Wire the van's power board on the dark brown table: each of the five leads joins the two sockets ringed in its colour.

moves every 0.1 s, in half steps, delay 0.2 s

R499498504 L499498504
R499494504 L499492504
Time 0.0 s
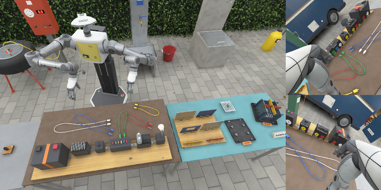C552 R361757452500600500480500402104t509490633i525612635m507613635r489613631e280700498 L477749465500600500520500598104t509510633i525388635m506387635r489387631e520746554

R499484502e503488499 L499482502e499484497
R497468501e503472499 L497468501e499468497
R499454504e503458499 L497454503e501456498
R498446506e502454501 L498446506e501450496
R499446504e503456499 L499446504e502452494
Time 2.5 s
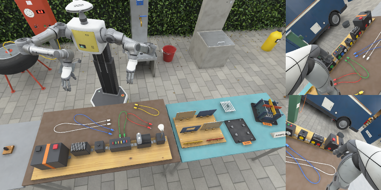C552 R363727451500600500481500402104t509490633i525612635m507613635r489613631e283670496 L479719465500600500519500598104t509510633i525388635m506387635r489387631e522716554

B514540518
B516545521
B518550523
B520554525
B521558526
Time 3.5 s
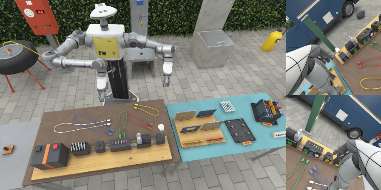C552 R438728426500600500498500400104t509490633i525612635m507613635r489613631e347670459 L550720458500600500502500600104t509510633i525388635m506387635r489387631e574716553

B519556526
B518552524
B517547522
B515540519
B513534516
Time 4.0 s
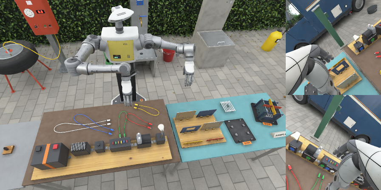C552 R483727417500600500507500400104t509490633i525612635m507613635r489613631e389669441 L591720460500600500493500600104t509510633i525388635m506387635r489387631e606716557

B510527512
B508520509
B505512506
B502505503
hold
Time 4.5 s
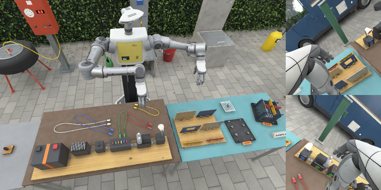C552 R505727414500600500512500401104t509490633i525612635m507613635r489613631e413669432 L611719463500600500488500599104t509510633i525388635m506387635r489387631e623716561

hold
hold
hold
hold
Ri499500500m500498500
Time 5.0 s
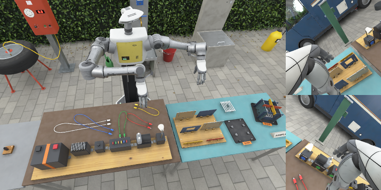C552 R505727414500600500513500401104t509490633i525612635m507613635r489613631e415670432 L611719463500600500487500599104t509510633i525388635m506387635r489387631e625716561

Ri497500500m499479498r499489501
Ri494500500m498453484r499455493
Ri493500500m500442458r500437468
Rm501459454r501447444
Rm502483468r502477450
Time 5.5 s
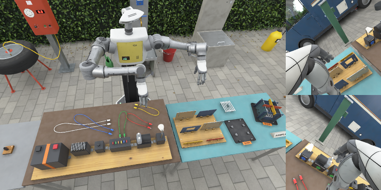C552 R506727414500600500513500401088t509490633i520612635m505575626r487581629e415670432 L612719463500600500487500599104t509510633i525388635m506387635r489387631e625716561

hold
Rm500499493
Rt500502501i499500500m500500495r500500498
R497510503t501506501i499496501
R499528504t501509501i499493501
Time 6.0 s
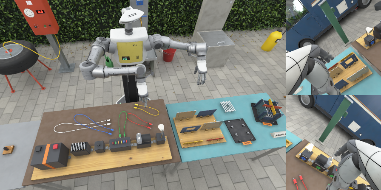C552 R506727414500600500513500401073t509490633i517610635m506547582r489544572e415670432 L612719463500600500487500599104t509510633i525388635m506387635r489387631e625716561

R502544505t501510500i500490500
R503552503i500490499
R502540505i500491498
R499518504t500502498i500491495
Rt501506499i500491492
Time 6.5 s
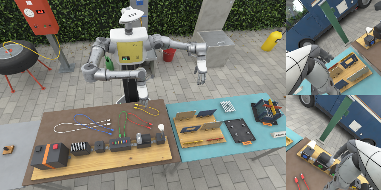C552 R507737415500600500513500401054t511502635i516597635m507547581r489543572e417674431 L612719463500600500487500599104t509510633i525388635m506387635r489387631e625716561

Rt502509496i501491490
Rt502510493i500491493
Rt503510491i501490497
Rt502509492i501490499
R497496503t502510496i501495500
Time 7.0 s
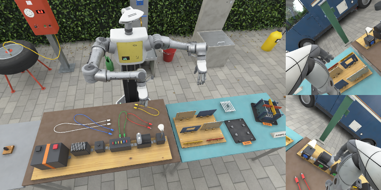C552 R507738415500600500513500401034t513514628i516581624m507547581r489543572e417676431 L612719463500600500487500599104t509510633i525388635m506387635r489387631e625716561

Rt502508498i501495500
Rt501506499i500496500
R497498503t501505500
Rt500502500
Rt501504500i500499500
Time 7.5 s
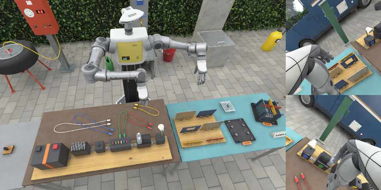C552 R507738415500600500513500401017t516526622i518572624m507547580r489543572e417675431 L612719463500600500487500599104t509510633i525388635m506387635r489387631e625716561

Rt500504499i501495498m500500499r500500499
R500500504501500498500t500501500i500499500m500501500r501500500
R505506510505504491500t500502500i500498500
R512512519512506485500i499502501m500500501e503514499
R520520527517510478500t500501500i500501500e503514499
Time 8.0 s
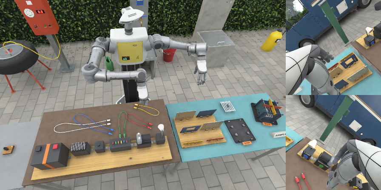C552 R507739415501600501512501401012t516530622i518569623m507547580r490543571e417676431 L612719463500600500487500599104t509510633i525388635m506387635r489387631e625716561

R528524534523514472500r499500500e501524498
R534526545530520464500e494532498
R542524552539524459500e490536498
R547522558547530454500e490544498
R551514562555538450500e487552500
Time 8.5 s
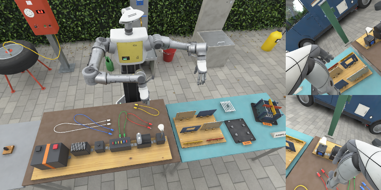C552 R516745425527594520501521402011t517531622i518570623m507547581r489543571e416681430 L612719463500600500487500599104t509510633i525388635m506387635r489387631e625716561

R553506565564546449500e487556501
R553498563573552448500e484556503
R554488556582558447500e485560505
R551478545592562449500e486566508
R546468532604566451500e483568511
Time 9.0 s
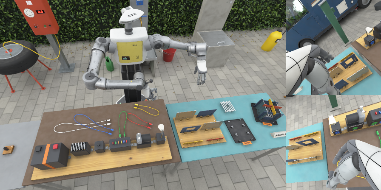C552 R533746442575551542487573433011t517531622i518570623m507547581r489543571e413693430 L612720463500600500487500599104t509510633i525388635m506387635r489387631e625716561

R537464514613570455500e482574514
R531464497621572458500e483576517
R528468487631570459500e490578520
R526476476639568460500e498580523
R519488462643566462500e501582526
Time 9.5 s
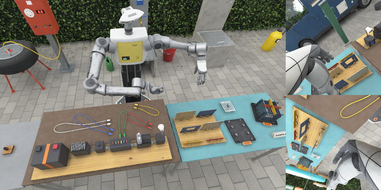C552 R546735445599488498512594532011t517531622i518570623m507547581r489543571e409710433 L612719463500600500487500599104t509510633i525388635m506387635r489387631e625716561

R508504450646564463500
R498522442647564461500e504588536
R487540437645564461500e504584540
R478556438642562457500e503580542
R471572442635564454500e505576543
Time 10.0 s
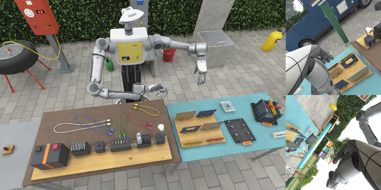C552 R549737429573512433568491573011t517531622i518570623m507547581r489543571e409728439 L612719463500600500487500599104t509510633i525388635m506387635r489387631e625716561

R464586448628566454500e506570541
R459598455619566455500e508562541
R452604463608568457500e508556541
R448608474598568462500e509552540
R445608486585568466500e508546535
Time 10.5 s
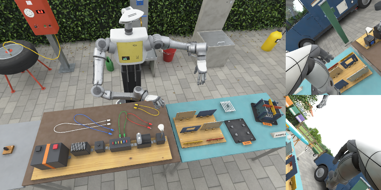C552 R540761415552568448563428469011t517531622i518570623m507547581r489543571e409745449 L612719463500600500487500599104t509510633i525388635m506387635r489387631e625716561

R444604496576568469500e509540533
R442598506566564473500e509534533
R446592514557560479500e510530531
R449580517546554485500e512526526
R454570519538548489500e511522521
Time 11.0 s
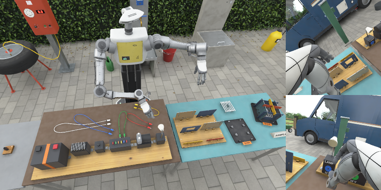C552 R525790413552581474505467406011t517531622i518570623m507547581r489543571e410757459 L612719463500600500487500599104t509510633i525388635m506387635r489387631e625716561

R459558519531542492500e509518516
R466544517523534496500e510514514
R475530514516524497500e509508510
R485518511509514499500e507504505
R492508505504506500500
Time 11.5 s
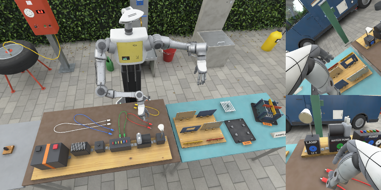C552 R515806418551583479466497406011t517531622i518570623m507547581r489543571e411763465 L612719463500600500487500599104t509510633i525388635m506387635r489387631e625716561

hold
R497498501
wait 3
R497496501
R497504501
R497520501
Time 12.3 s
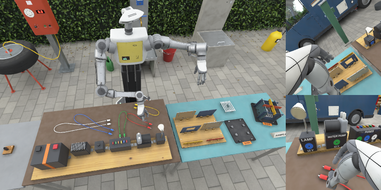C552 R514808419550584480462500407011t517531622i518570623m507547581r489543571e411764466 L612719463500600500487500599104t509510633i525388635m506387635r489387631e625716561

R499538502498502499500
R499550504e512510513
R497546503
R497532501500500500500
R497518501
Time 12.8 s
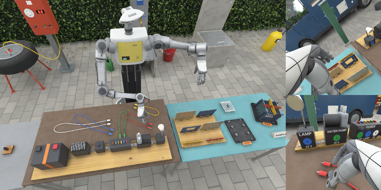C552 R514816419550584479461500408011t517531622i518570623m507547581r489543571e412766468 L612719463500600500487500599104t509510633i525388635m506387635r489387631e625716561

hold
hold
R499498502
R506502500
R517508496
R525514490
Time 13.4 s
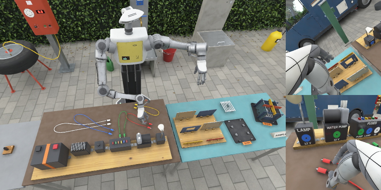C552 R514821419550584479461500408011t517531622i518570623m507547581r489543571e413767470 L612719463500600500487500599104t509510633i525388635m506387635r489387631e625716561

R532520489
R527526491e539498498
R515526495
R505520498
R500512500
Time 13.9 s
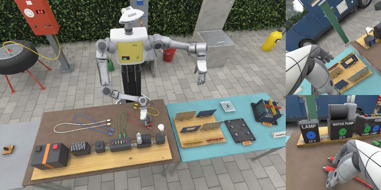C552 R521826416550584479461500408011t517531622i518570623m507547581r489543571e421767470 L612719463500600500487500599104t509510633i525388635m506387635r489387631e625716561

hold
hold
Ri499501501
hold
hold
